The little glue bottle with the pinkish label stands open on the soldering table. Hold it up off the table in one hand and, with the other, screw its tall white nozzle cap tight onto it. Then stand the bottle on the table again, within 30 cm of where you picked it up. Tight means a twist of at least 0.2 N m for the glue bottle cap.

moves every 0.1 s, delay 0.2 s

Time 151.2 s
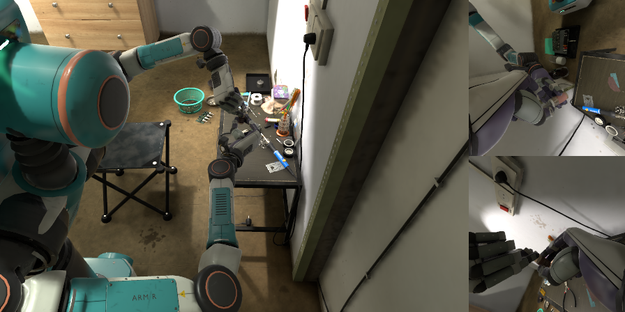C546 R503648432476494597597507524013t515533622i523561623m506561622r492528567l483530558e485648300 L503638434572569502527470592000t515460621i515432623m507467572r492471566l483469558e403622461

Rr500500497l500501499 Lt500501500i500499500r500500499
Lt500503500i500497500
Lt500509500i500492500m500499503r500500503l500500502
Lt500513500m500498506r500499505l500501505
Lt500513500m499498510r499499506l500499508
Li500499500m500499505r499498505l500499505
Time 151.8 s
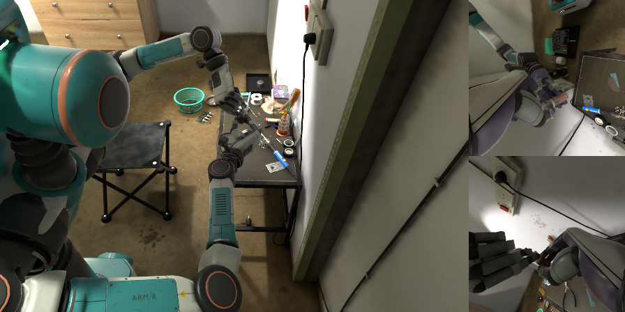C546 R503648432476494597597507524013t515533622i523561623m506561622r492528564l483531556e485648300 L503638434572569502527470592005t515466621i515426623m507467573r492471568l482469559e403622461

Rt501518493r499501498 Li499501500m500500507r499498504
Li499502500m500499506r500499503l500499502
L499500500498498497500i500503500r500500504l500499502
L499501500496495494500l500499505
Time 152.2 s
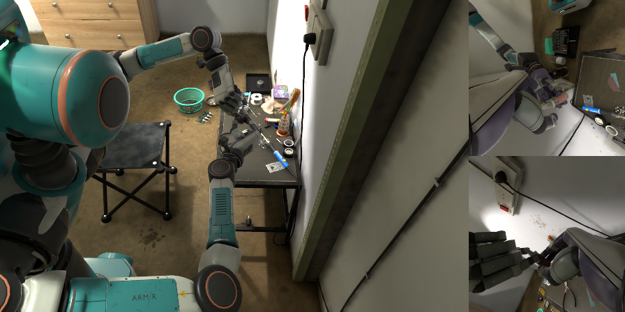C546 R503648432476494597597507524013t515533622i523561623m506561623r492528564l483531556e485648300 L503638434572569502527470592017t515477621i515424623m507466583r491469575l482469565e403622461

L498502500493492491500i500503500m500499501
L498503500491489488500
L497503500490487486500
L498503499490487485500
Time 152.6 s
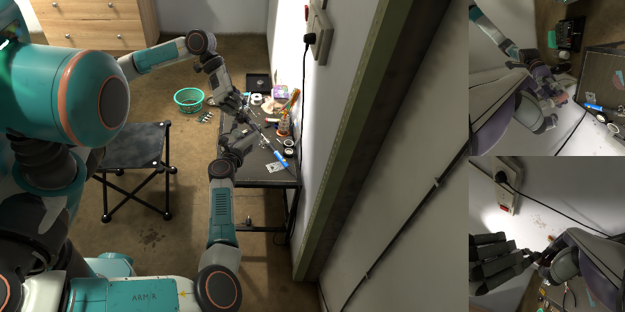C546 R503648432476494597597507524013t515533622i523561623m506561623r492528564l483531556e485648300 L503639435579561504515475596017t515477621i515427623m507464586r491469578l482468570e395630457

L498503499490488486500
L498503499491489488500
L499502500494492491500
L499501500496495494500
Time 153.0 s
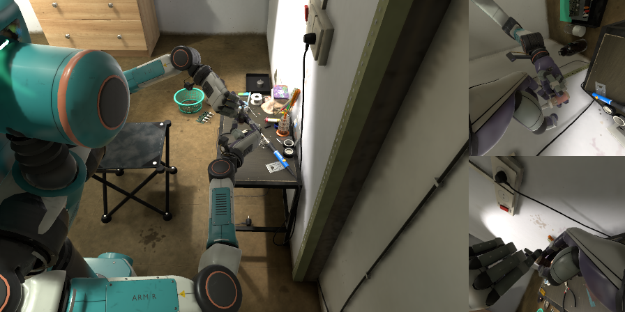C546 R503648432476494597597507524013t515533622i523561623m506561623r492528564l483531556e485648300 L502640435589545512492489599016t515477621i515428623m507464586r491469579l482468570e385643447

hold
hold
hold
hold
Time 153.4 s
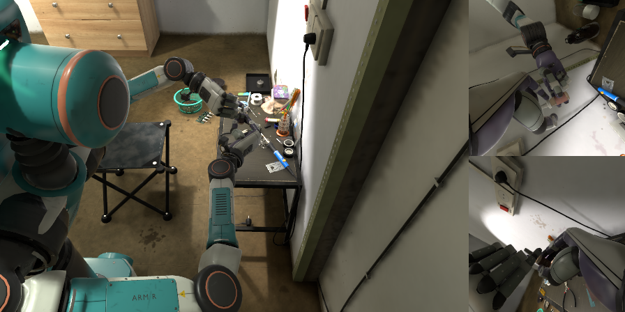C546 R503648432476494597597507524013t515533622i523561623m506561623r492528564l483531556e485648300 L502640435591539516485495599016t515477621i515428623m507464586r491469579l482468570e383647444

hold
Lt500498500i500501500
Lt500497500i500503500
Lt500497500
Lt500497500i500503500
Lt500497501i500503500
Lt500497501i500503500
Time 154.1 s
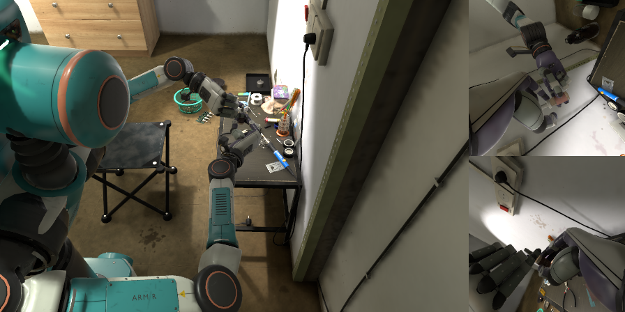C546 R503648432476494597597507524013t515533622i523561623m506561623r492528564l483531556e485648300 L502640435591539516485495599012t515474621i515430623m507464586r491469579l482468570e383647444

Lt500496500i500504500
Lt500495500i500499500
Lt500495500
Lt500496500
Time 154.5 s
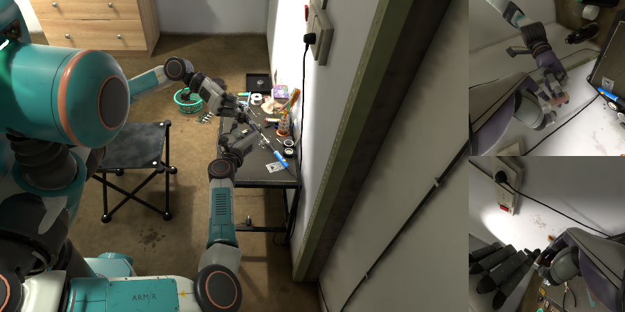C546 R503648433476494597597507524013t515533622i523561623m506561623r492528564l483531556e485648300 L502640435591539516485495599007t515470622i515433623m507464586r491469579l482468570e383647444

Lt500495500
hold
Lt500496500
Lt500496500
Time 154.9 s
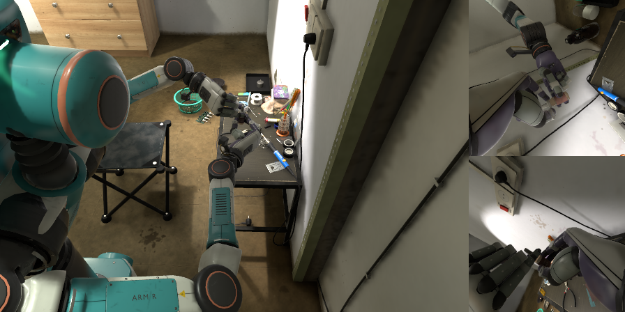C546 R503648432476494597597507524013t515533622i523561623m506561623r492528564l483531556e485648300 L502640435591539516485495599002t515464622i515431623m507464586r491469579l482468570e383647444

Lt500499499i500504499
Lt501493496i502512498m500500499r500500498l500500499
Lt502486493i503519496m500502496r500501496l501501497
Lt502481491i503521495m500502496r500501496l502501496
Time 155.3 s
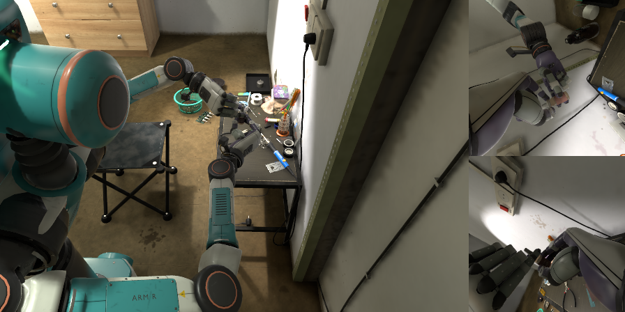C546 R503648432476494597597507524013t514533622i523561623m506561623r492528564l483531556e485648300 L502640435591539516485495599000t515463622i515433623m507464586r491469578l482468569e383647444

Lm500502496r500501496l502501496
Lt502482492m500502496r500501496l501501496
Rt503517493 Lm500502496r500501496l501501496
Lm500501496r500501496l501501496
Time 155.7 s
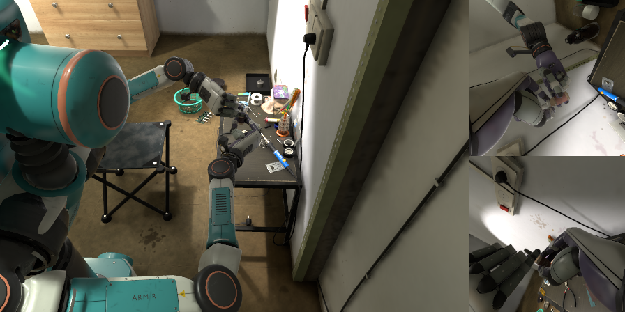C546 R503648433476494597597507524013t514533622i523561623m506561623r492528564l483531556e485648300 L502640435591539516485495599000t516462621i515434623m507466581r491470574l483469564e383647444

Lm500501496r500501496l501500497
Lm500501496r500501496l500500498
Lm500501496r500501496l500499498
Lm500501496r500500496
hold
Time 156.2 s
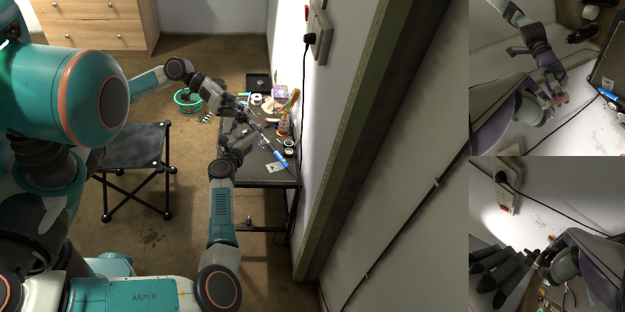C546 R503648433476494597597507524013t515532622i523561622m506561622r492528564l483531556e485648300 L502640435591539516485495599000t516462621i515434623m507468574r492472567l484469558e383647444

Rt504527488i498488496m500487494r500501500l501500502 Lt503473486i505529490m500500497r500500497
Rt505535481i498483494m499482491 Lt505467480i507537485r500500497
Rt506536481i498482494r500500499 Lt505466480i507538485m500499498
Ri497482494m501482491l501499500 Li507538484r500500497l501500500
hold
Rt505536480
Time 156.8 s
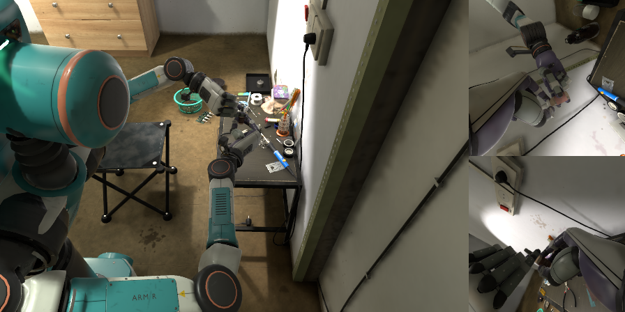C546 R503648433476494597597507524012t515533622i525560622m500560622r492529565l483531557e485648300 L502640435591539516485495599000t516462621i515435623m507468571r492472566l483469557e383647444

hold
L500500501500507500500
L500500504499520501500
L501500506498529501500
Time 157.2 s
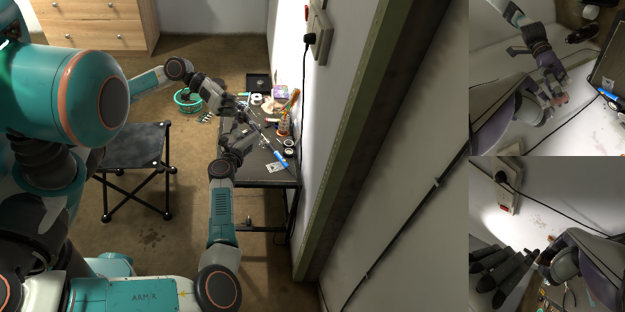C546 R503648433476494597597507524012t515533622i523560622m507560622r492528564l483531556e485648300 L502640435591539515486495599000t515462621i515435623m507467570r492472565l484469556e384647444

L501500506497532501500
L501499504498525501500
L500499502500512500500
hold
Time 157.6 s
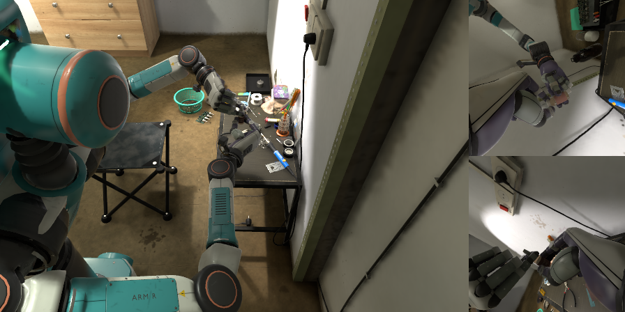C546 R503648433477494597597507524012t515532622i523559622m508560622r492528564l483531556e485648301 L502640435590540480523498597000t516461621i515434623m507467571r492472565l484469556e394643450

hold
hold
L501500502499516501500t503468481m500500499
L502500503498529502500
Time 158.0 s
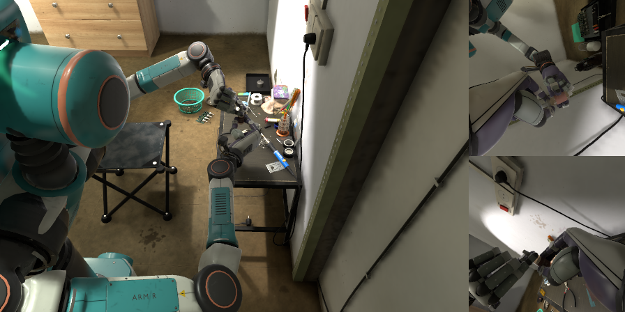C546 R503648433477494597597507524012t514532622i523559622m508560622r492528564l483531556e485648301 L502640435587540471532498595000t516461621i515434623m507467571r492472565l484469556e398641453

Rt507538479i498484495 L502499503498521501500
L500498501499508500500
hold
Rt507539478i497487495
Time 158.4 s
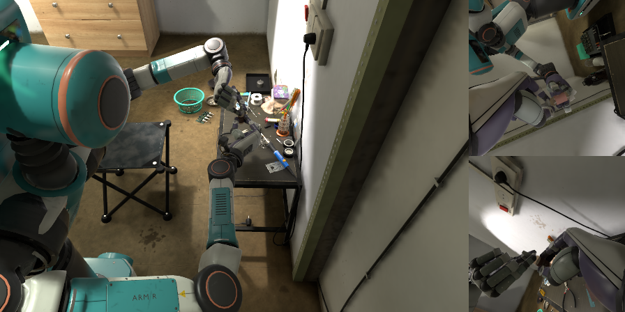C546 R503648432477494597597507523012t514532622i524558622m508559622r492528564l483531556e485648300 L503640436575540447557501582000t516461621i515434623m507467570r492472565l484469556e408634458

Rt505530487i498490497m498488495l500500501 Lt503472485i506536486
Rt501511496i499497499m499496498r500500499l500500501 Lt502476488i505531489
Rt500500499i501500500m500501500r501500500l501500500 Lt501480491i504527492
Rt500500499i500501500r499500500l501500500 Lt501482492i502524493
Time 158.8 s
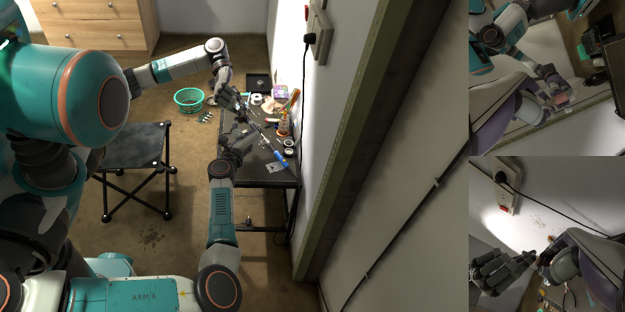C546 R503648433477494597597507523013t514531623i524558622m507559622r492528564l483531556e485648300 L503640436575540447557501582000t516461621i517434623m507467570r492472565l484469556e409634458

Rt500498500i500501500m501502500r499500500 Lt503483493i502520495
Rt500498500i500501500 Lt504483493i503517496
Rt500497500i500503500m500504500 Lt503484494i502516496
Rt500495500i500509501m500507501r500500503l500500503 Lt502484494i502514497
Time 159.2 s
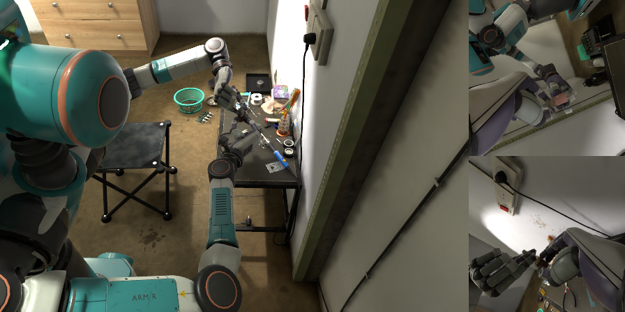C546 R503648432476494597597507524015t514530622i524560622m508560621r492528565l483531556e485648300 L503640436575540447558501582000t515464622i516437622m507467570r492472565l484469556e409633458

Rt501494500i499512501m499511501r500499505l500500508 Li502513497
Rt501493500i499511500m499512501r500502509l500500506 Li502512497
Rt501494500i500507500m499510500l500501509
Rt500496500m499505500r500501504
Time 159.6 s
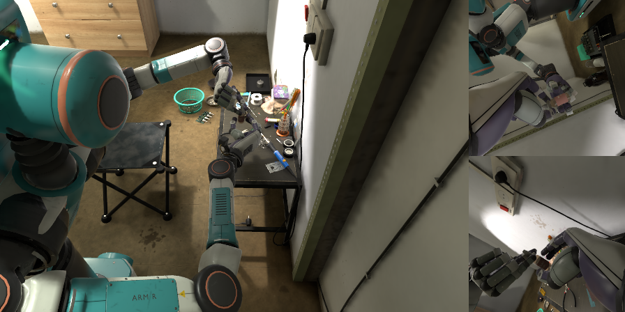C546 R503648433476494597597507524030t515525622i524570623m507570622r492528569l483530561e485648300 L503640436575540447558501582000t515465622i516437622m507467570r492472565l484469556e409633458

Rm499500500r499501503l499502506
Rr499501503 Lt502485494i501511498l500500501
hold
hold
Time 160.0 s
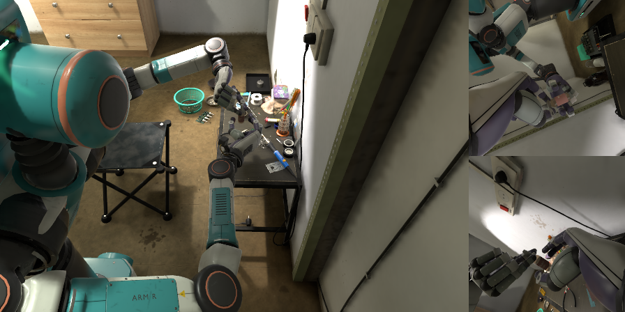C546 R503648433476494597597507524040t515520622i524575623m506576623r491531577l482532569e485648300 L503640436575540447558501582000t515465622i516437622m507467570r492472565l484469556e409633458

Rl501500501 Lt502484494r500499498
hold
R500499498
R502500490
R505501479
R507500464
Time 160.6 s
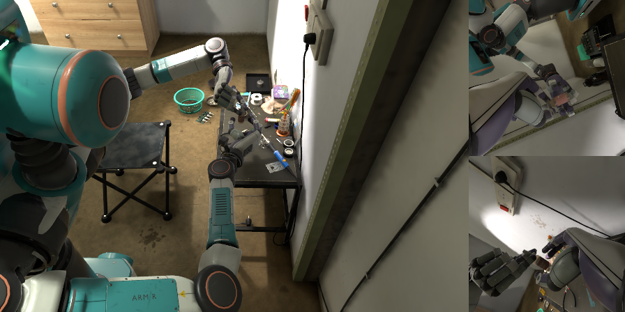C546 R503648432476494597597507524040t515520622i524575623m506575623r491531578l482532570e486648299 L503640436575540447558501582000t515465622i516437622m507467570r492471565l483469557e409633458

R507499452 L499500499
R503497446 L498505498500497500500
R497494446 L497513497500493500500
R487491449 L495522495500488499500
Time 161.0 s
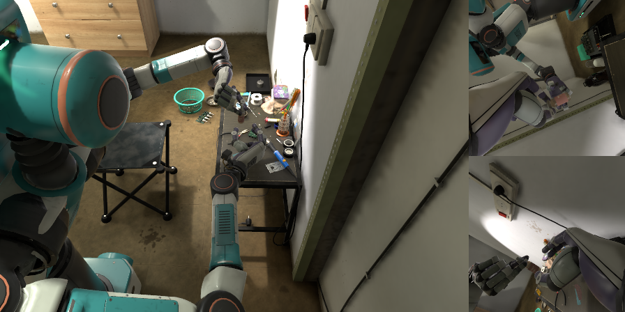C546 R507648414477494597597507523040t515520622i524575623m506575623r491531578l482532570e488647279 L503641435575540447557501582000t515465622i516437622m507467570r492471564l483469557e408635458

R479489452 L494528493500484499500
R473488457 L492531492500483500500
R472488463 L492532491500483500500
R477491475 L493532490499483499500
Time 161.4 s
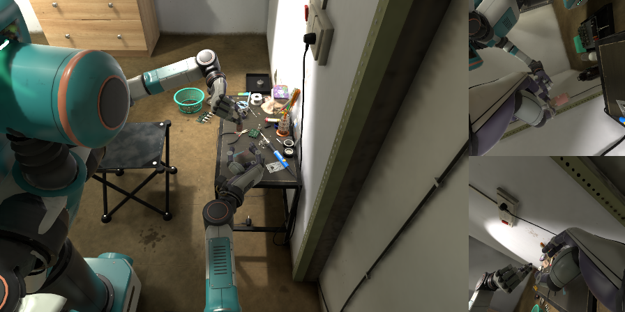C546 R500644392477494597597507523040t515520622i524575623m506575623r491531578l482532570e487644258 L501651433584539463540500592000t515465622i516437622m507467570r492471564l483469557e396645450

R485495485 L493532490499483499500
R492498494 L492535491500484499500e472521468
R497499498 L493536491500485499500e476520468
L495535493500488500500e482516473
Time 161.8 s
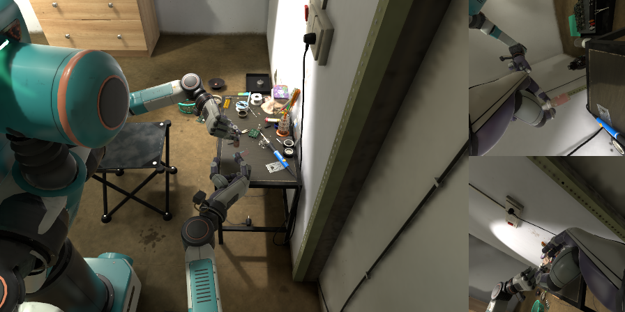C546 R492641382477494597597507524040t515520622i524575623m506575623r491531578l482532570e484643251 L498666430591538485515501599000t515465622i516437622m507467570r492471564l483469557e383654437

L496532495500492500500
L497523497500496500500
L499515499t503484494i501510498
L500507500
